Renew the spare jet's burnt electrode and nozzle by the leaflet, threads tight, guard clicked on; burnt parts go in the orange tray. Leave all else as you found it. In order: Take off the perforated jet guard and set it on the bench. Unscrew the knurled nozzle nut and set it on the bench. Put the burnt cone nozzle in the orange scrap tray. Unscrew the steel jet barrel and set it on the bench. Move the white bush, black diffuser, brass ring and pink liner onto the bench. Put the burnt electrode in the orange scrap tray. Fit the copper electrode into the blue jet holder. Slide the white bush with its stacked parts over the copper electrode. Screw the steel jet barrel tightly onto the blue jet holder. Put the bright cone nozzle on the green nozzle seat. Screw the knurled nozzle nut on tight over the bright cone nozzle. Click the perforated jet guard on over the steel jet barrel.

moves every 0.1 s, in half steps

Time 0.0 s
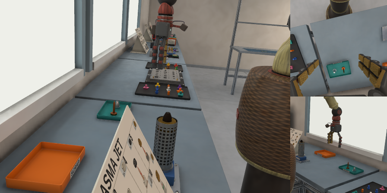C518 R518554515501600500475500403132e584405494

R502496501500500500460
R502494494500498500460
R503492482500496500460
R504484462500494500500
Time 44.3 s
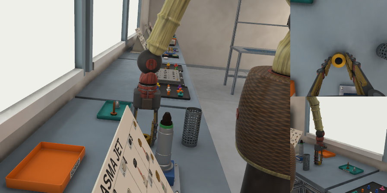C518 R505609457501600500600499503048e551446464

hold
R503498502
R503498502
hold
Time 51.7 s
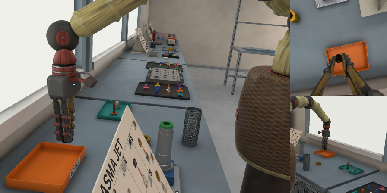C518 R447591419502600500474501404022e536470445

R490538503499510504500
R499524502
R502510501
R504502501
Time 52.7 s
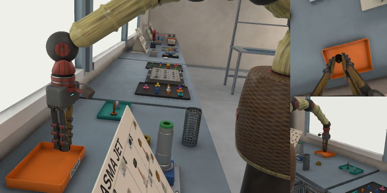C518 R446597418500600500471500404022e535476445

R503496467
R504498452
R503500437
R504504430
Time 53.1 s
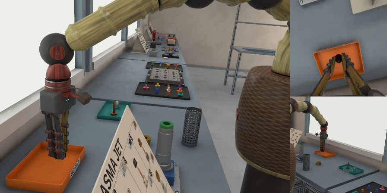C518 R445597406501600500471501404022e535481439

R504518445
R504530468
R504534488
R504530498
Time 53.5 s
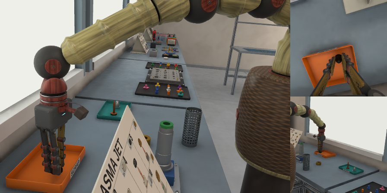C518 R445605399501600500471501404022e535491435

R506518502
R506508502
R504500501
hold
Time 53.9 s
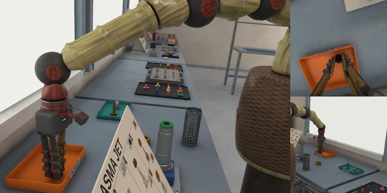C518 R445607399501600500471500404022e535494435

R503496502
hold
hold
R506496502500500500535
hold
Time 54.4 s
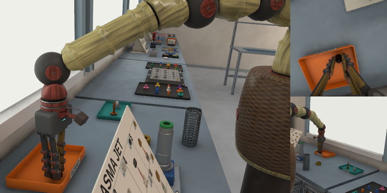C518 R445607399501600500471500404022e535494435

hold
hold
hold
hold
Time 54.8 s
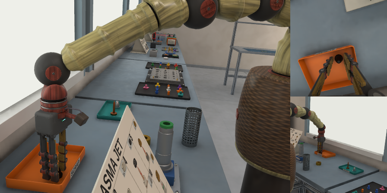C518 R445608399501600500471500404043e535495435

R505494504
hold
R505492504
R506484502
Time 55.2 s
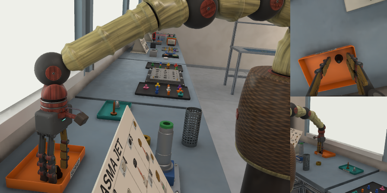C518 R445607399501600500471500404057e535494435

R506472502
R504450501500502500500
R508428503500506500500
R520406503500514500500
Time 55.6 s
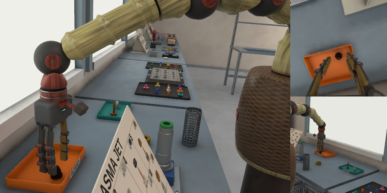C518 R445599399501600500469500405057e536486435

R538394507500522500500
R558396507500530500500
R572406508501536498500
R587416509501544498500
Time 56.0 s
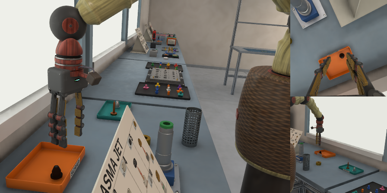C518 R456578400499600500450500413057e543459436

R597422512501552498500
R609430513500560497500
R616436514500566497500
R621444513501570496500
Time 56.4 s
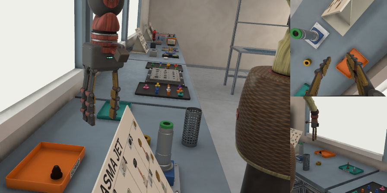C518 R478564403499600500419499441057e558434439

R623452511501572496500
R624466513500574497500
R626476514501576498500
R616496514501574496500
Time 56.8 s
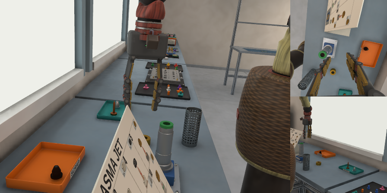C518 R503557405499600500400499491057e575418442

R598516510501572496500
R565544507500568497500
R533564503501564498500
R513578503500558497500
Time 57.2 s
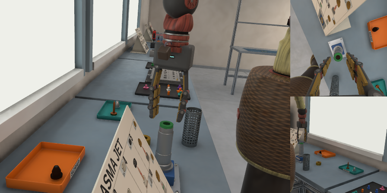C518 R518565407500600501409500540057e579418441

R504582501500552500500
R505582504500544500500
R505576504499536502500
R505566504499526502500
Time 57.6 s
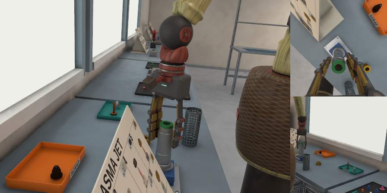C518 R518583407501600501427500568057e571428437

R505554504499516502500
R500536500499508502500
R502520501
R504508501
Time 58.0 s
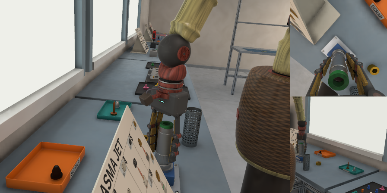C518 R518592407501600501433500574057e567434435

R504502501
hold
hold
R502496501500500500460
R502496501500500500460
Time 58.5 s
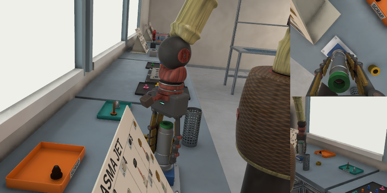C518 R518593407501600501433500574057e567435435

R502496501500500500460
hold
R503496502500500500460
R503496502500500500460
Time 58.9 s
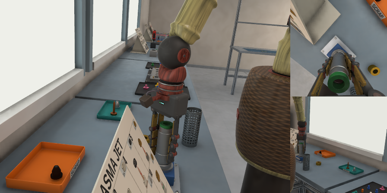C518 R518593407501600501433500574044e567435435

R503496502500500500490
R503496502500500500490
R503496502500498500490
R503496502500464500500
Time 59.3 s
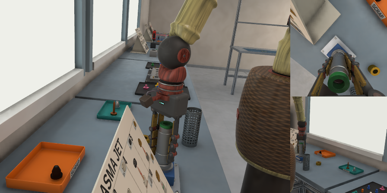C518 R518593407501600501431500572043e567435435

R503496502500416500500
R503496502500384500500
R502496501500376500500
R502496501500378500500
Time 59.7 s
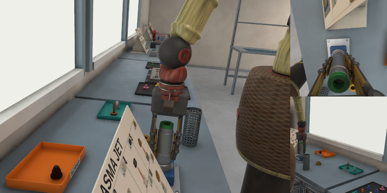C518 R518593407501600501400501498043e567435435

R502496501500378500500
R502496501498378499500
R502496501498378499500
R500496500500378500500
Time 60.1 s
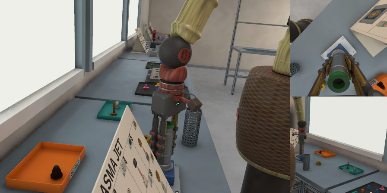C518 R518593407501600500439501421043e567435435

R500496500500378500500
R500496500500378500500
R500496500500378500500
R500496500500378500500
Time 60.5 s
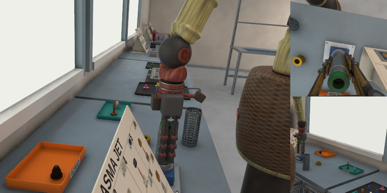C518 R518593407501600501523500403043e567435435

R501496498500378500500
R501496498499378502500
R501496498497378500500
R501496498498378499500
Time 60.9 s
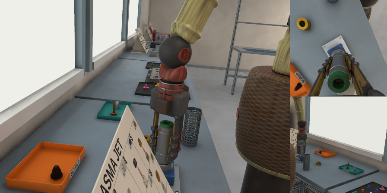C518 R518593407500600501591500458043e567434435

R501496498500378500500
R501496498498378499500
R501496498498378499500
R504496498498378499500
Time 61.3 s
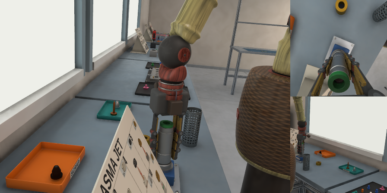C518 R518593407501600501594499534043e567435435

R504496498500378500500
R504496498500378500500
R503496500498378499500
R503498500498378499500
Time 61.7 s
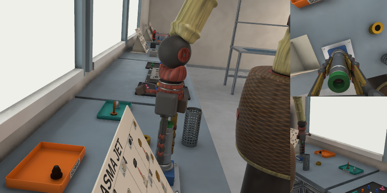C518 R518592407501600500521499598043e567434435

R503498500500380500500
R504498501500412500500
R504498501500460500500
hold
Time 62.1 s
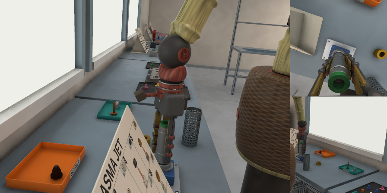C518 R518592407501600501471500596043e567435435

hold
R504498501500502500510
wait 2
R504498501500500500500
hold
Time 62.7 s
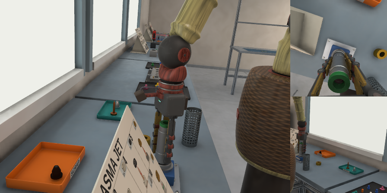C518 R518593407501600501471500596048e567435435

hold
hold
hold
R502494501500516500500
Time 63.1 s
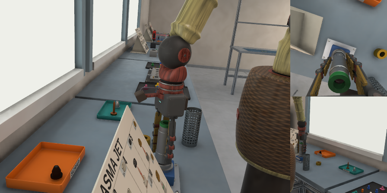C518 R518593407501600501472500596054e567435435

R502490501500560500500
R502486501500600500500
R502486501500618500500
R502486501502622501500
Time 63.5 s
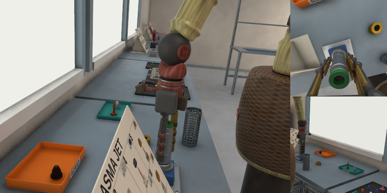C518 R518591407501600500542499591054e568433435

R503488502502622501500
R503486502500622500500
R503486502500622500500
R500486503502622501500
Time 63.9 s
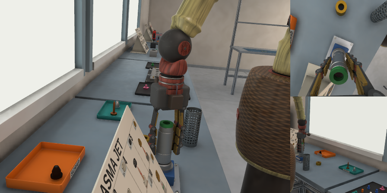C518 R518588407501600500597499523054e569432436

R502486501502622501500
R502486501500622500500
R503486502500622500500
R503486502500622500500
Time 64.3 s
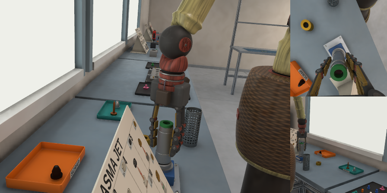C518 R518587407501600500585500448054e570430436

R502486501500622500500
R502486501500622500500
R502486501500622500500
R502486501500622500500
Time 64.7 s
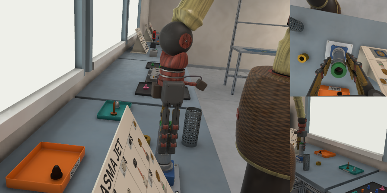C518 R518584407501600500501500400054e571429437

R503486502500622500500
R503486502500622500500
R502486501502622501500
R502486501502622501500
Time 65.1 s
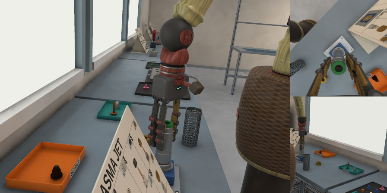C518 R518582407500600501422501437054e572428438

R502486501500622500500
R503486502500622500500
R503486502500622500500
R503486502499622502500
